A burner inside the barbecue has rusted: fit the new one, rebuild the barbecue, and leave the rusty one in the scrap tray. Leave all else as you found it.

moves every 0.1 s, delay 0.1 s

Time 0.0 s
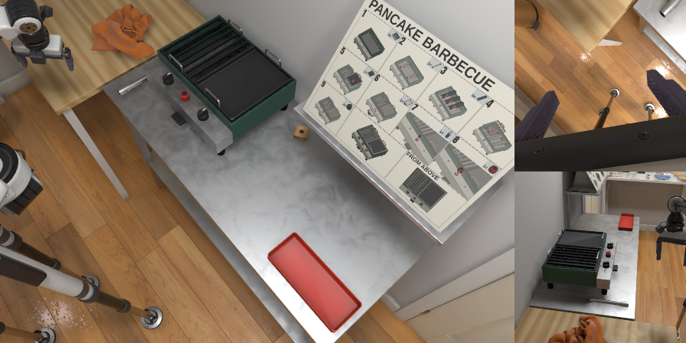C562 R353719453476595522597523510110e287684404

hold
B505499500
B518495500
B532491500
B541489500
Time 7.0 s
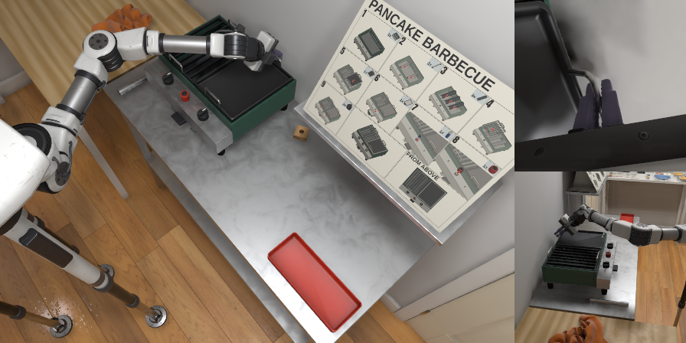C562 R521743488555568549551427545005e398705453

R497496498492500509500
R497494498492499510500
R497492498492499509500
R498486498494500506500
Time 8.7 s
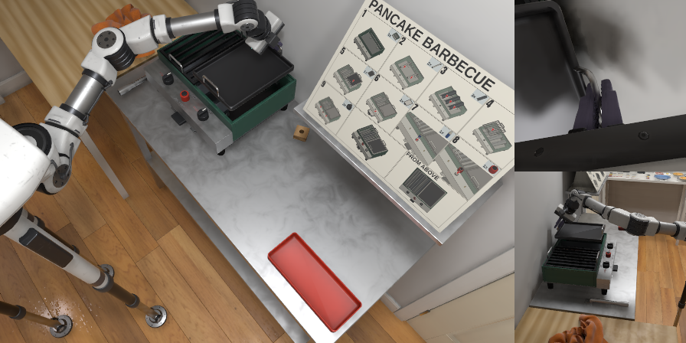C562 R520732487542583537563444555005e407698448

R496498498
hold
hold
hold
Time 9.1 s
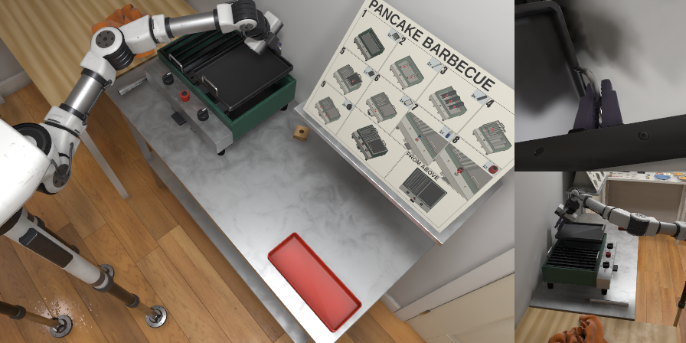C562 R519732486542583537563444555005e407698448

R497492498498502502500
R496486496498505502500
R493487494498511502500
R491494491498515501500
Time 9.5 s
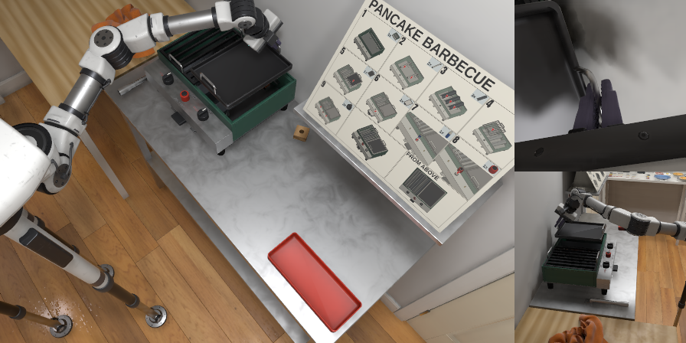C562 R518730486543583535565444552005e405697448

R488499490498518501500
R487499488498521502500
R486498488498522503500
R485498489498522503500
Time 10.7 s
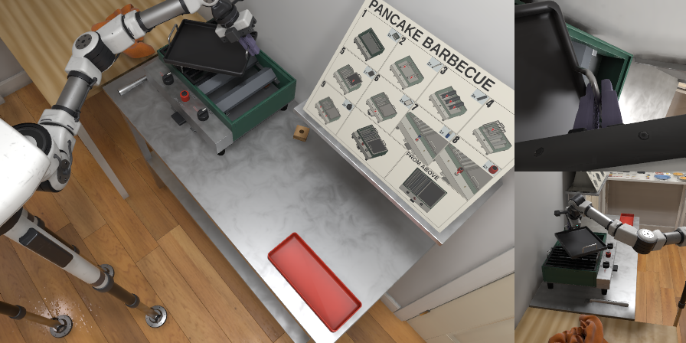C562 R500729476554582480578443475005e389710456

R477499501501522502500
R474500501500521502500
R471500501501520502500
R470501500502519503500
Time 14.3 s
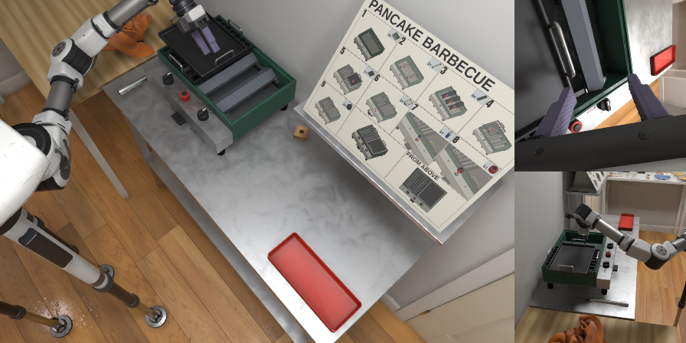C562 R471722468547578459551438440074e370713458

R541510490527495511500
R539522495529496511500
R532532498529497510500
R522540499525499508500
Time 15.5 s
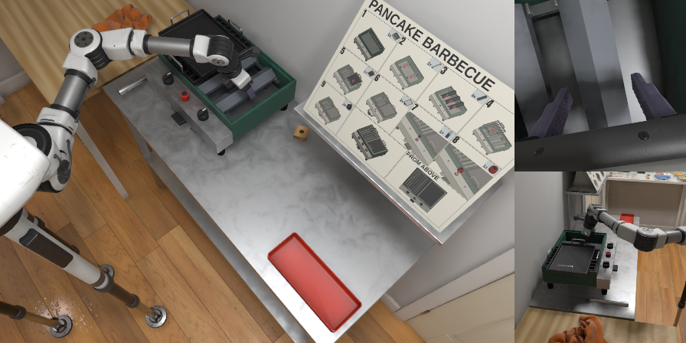C562 R493759464526594522565500424074e387708456

hold
hold
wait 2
R501500500
R502500501
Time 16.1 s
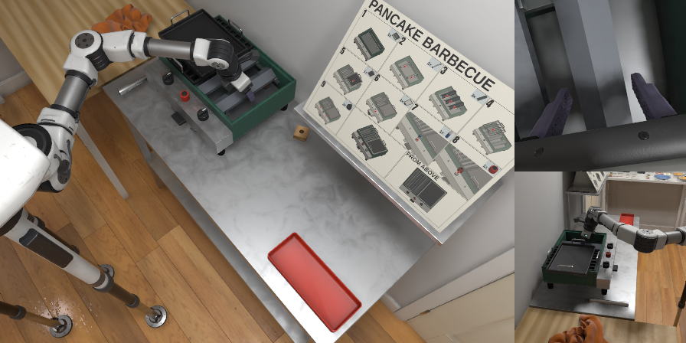C562 R493760464526594522565500424074e387708456

hold
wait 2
R500499499
R500498499500499500460
R500498500500499500460
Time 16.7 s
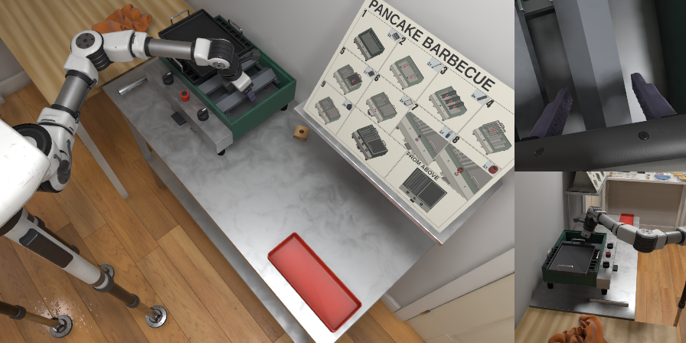C562 R493760464526594522565500424074e388708456

R500499500500500500460
R500500500500500500460
R500500500500500500460
R500500500500500500490
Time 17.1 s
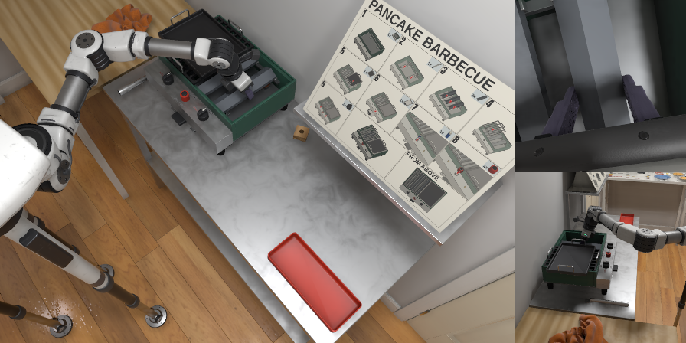C562 R493759464526594522565500424053e388708456

R500499500500500500490
R500492500500500500490
R501482500
R500472500
R500467500
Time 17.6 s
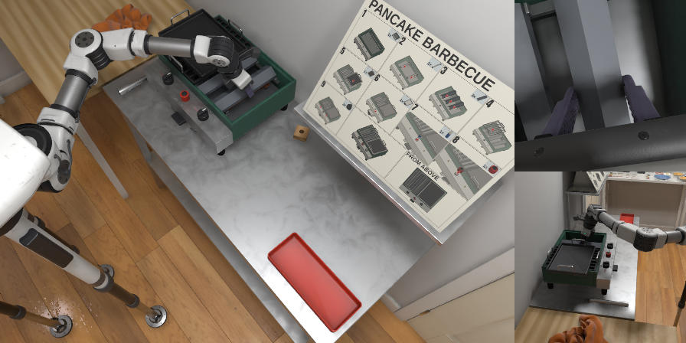C562 R493754464526594522565500424053e388704455

R500468501
R500474500
R500485500
hold
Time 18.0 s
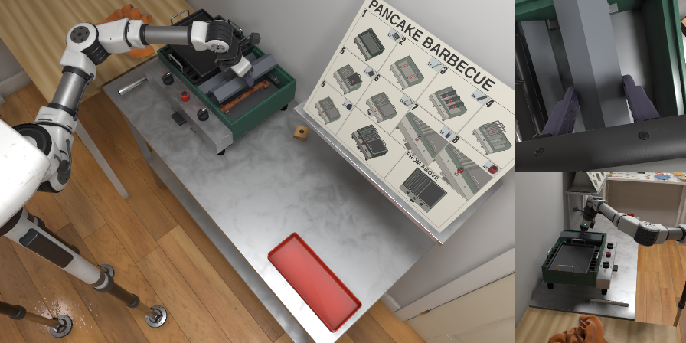C562 R493743464526594522565500424053e388700454

hold
hold
hold
R500486500
R498473502
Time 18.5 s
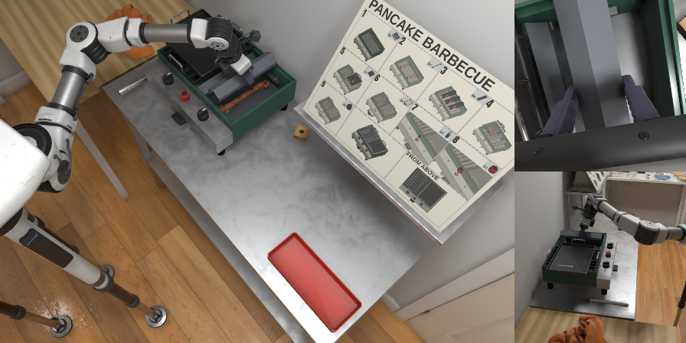C562 R493742464525594522565500424053e389698454

R493470508
R486476516
R477486527
R470494534
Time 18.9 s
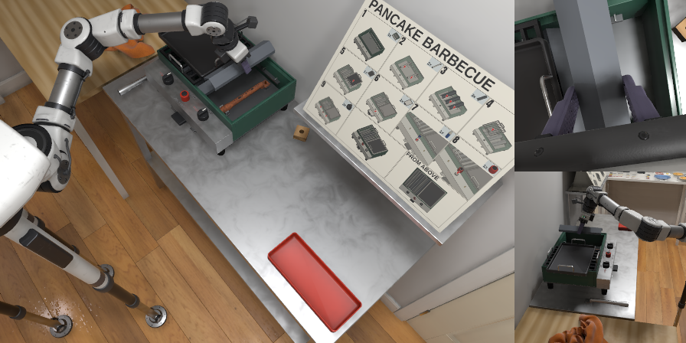C562 R489730469526594522565500424053e384694454

R467499538
R466500539
R465500539
R465499539
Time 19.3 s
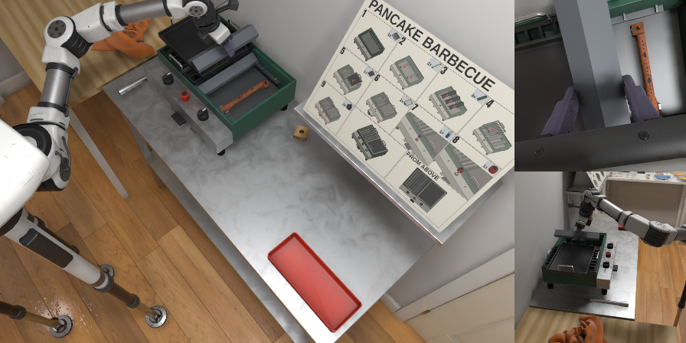C562 R474730486526594522565500424053e372696455

R466499539
R466499540501499500500
R467499538e484508501
R469500535e487508501
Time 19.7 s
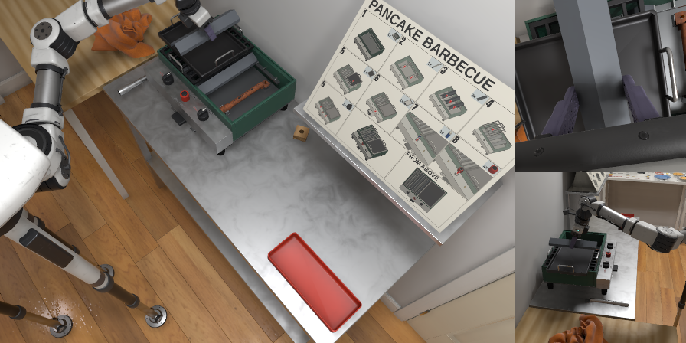C562 R459730503526594523566500424053e363699456

R476507527
R484513518
R492519509500500500500
R497523503
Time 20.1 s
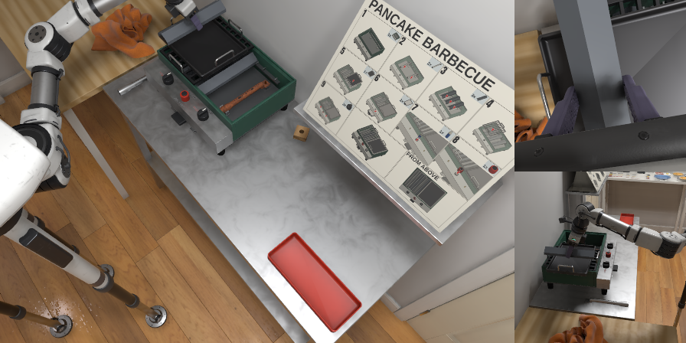C562 R450734514526594523566500425053e359703456

R500521500
R500516499
R499508499
R500502500
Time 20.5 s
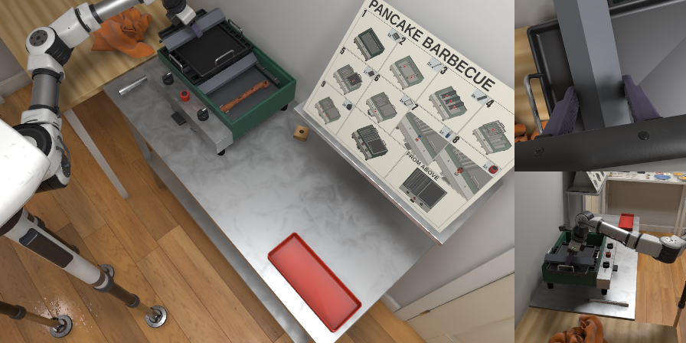C562 R450742514526594523566500425054e358706457

hold
hold
R500500500
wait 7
R500500500500500500520
hold
hold
hold
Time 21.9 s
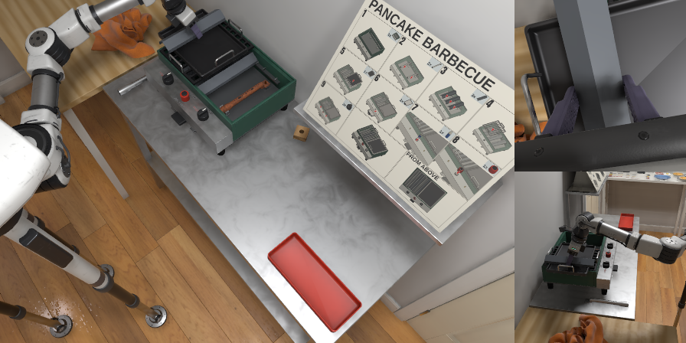C562 R450742514526594523566500425059e358706457

hold
hold
hold
R500492500
R500480500500500500471
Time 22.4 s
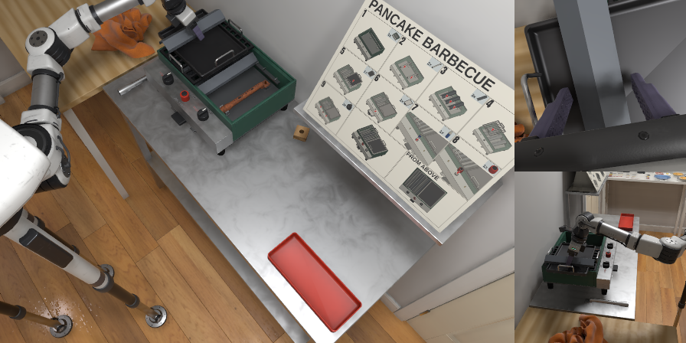C562 R450742514526594523566500425073e358706457

R505475495
R512478487
R521482477
R529485468
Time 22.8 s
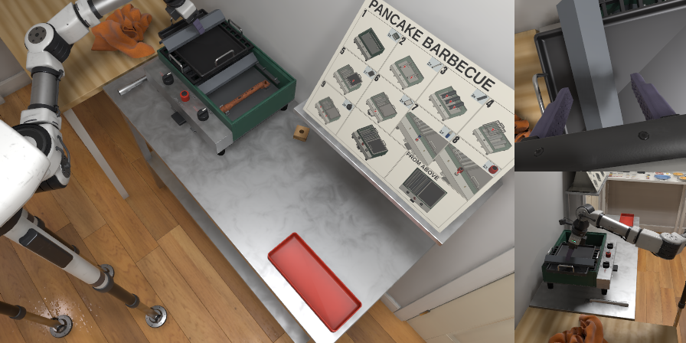C562 R454732510526594523566500425060e362700456

R534487463
R536488462
R536490461
R537492461
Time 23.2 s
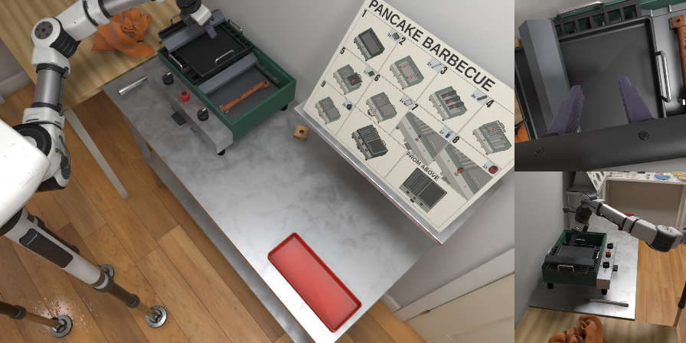C562 R468726494526594523566500425044e371695455

R537495461
R537499461
R536507462
R534515464
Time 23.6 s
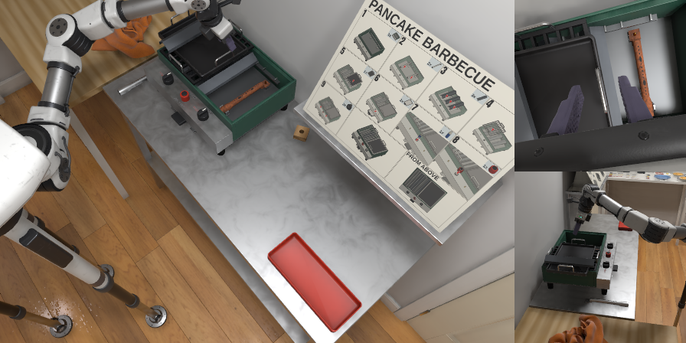C562 R482725479526594523566500425044e380692454

R527526471
R518536481
R509542491
R503541497
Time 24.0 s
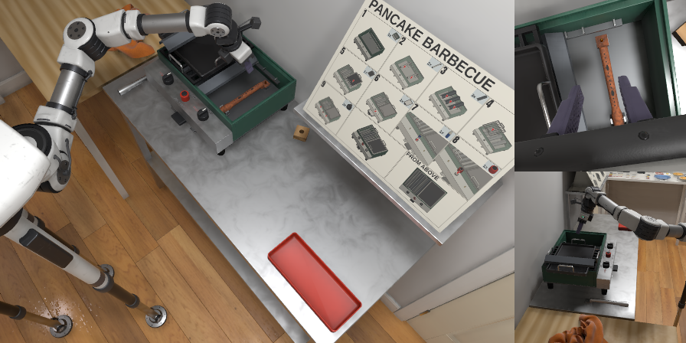C562 R494738466526594523566500425044e390698453

R500540498e496524506
R499540499e497522505
R500537500e497520504
R500531500e497517503
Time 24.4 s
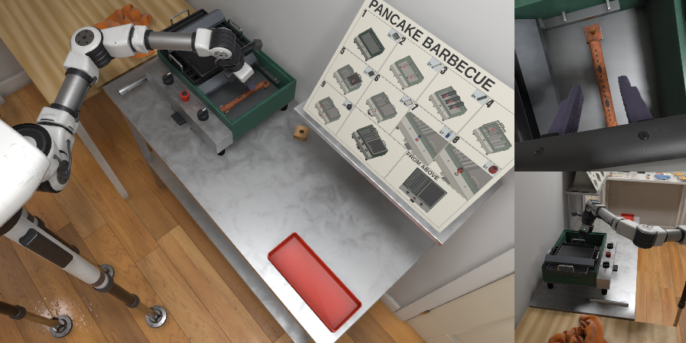C562 R495755465526594523566500425044e389707455

R500525500e498513502
R499520500e498509501
R500512500e500503500
Re499502500
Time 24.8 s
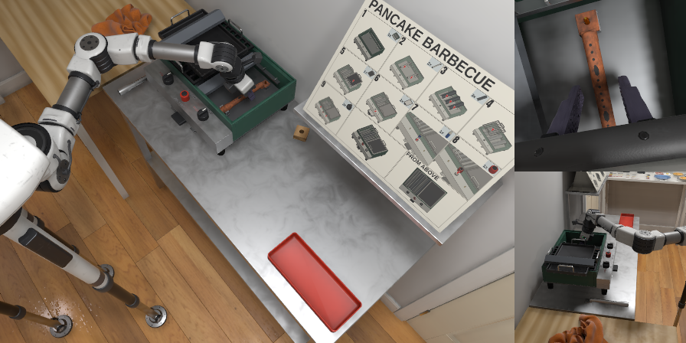C562 R495766465526594523566500425044e389711456

hold
hold
R500500500500500500460
R500500500500500500460
R500500500500500500460
